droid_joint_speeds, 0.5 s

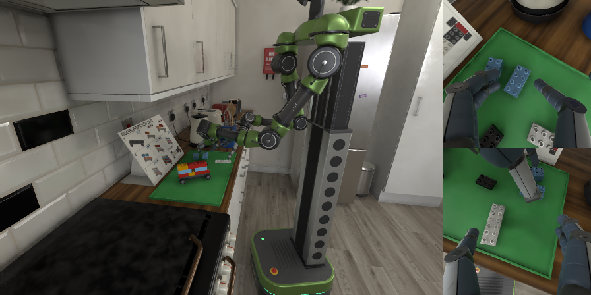R joints -6 -27 129 36 -71 66, 427 -137 975, 67 -3 -74, 16 -97 18, 126, tips 0 -75 145, 12 73 147, -12 73 147. L joints -26 23 75 49 -100 34, 547 -162 972, 27 -57 -77, -95 -28 -12, 57, tips 0 37 145, 12 -37 146, -12 -36 147. Torso joints 729. Base. Camera 557 1092 1460, -8 -93 -35, -100 9 0

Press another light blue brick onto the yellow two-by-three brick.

[0.00, 0.00, 0.00, 0.00, 0.00, 0.00, 0.32, 0.000, 0.040, 0.001, 0.000, -0.040, 0.001, 0.000, -0.037, 0.001, 0.00, 0.00, -0.17, -0.02, 0.11, -0.13, 0.54, 0.000, 0.000, 0.000, 0.000, 0.000, 0.000, 0.000, 0.000, 0.000, 0.000, 0.000, 0.000, 0.000]
